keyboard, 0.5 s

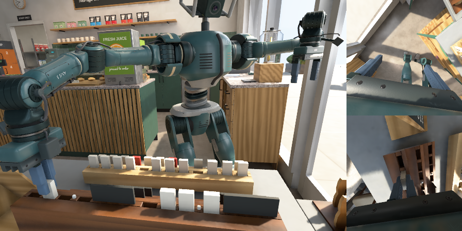R -294 262 347, 0 100 0, 16 0 99, 11. L 518 108 750, 0 100 0, -91 0 -42, 110. Base. Camera 414, -1 30 95, 100 5 0

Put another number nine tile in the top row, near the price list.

R> f1 z14
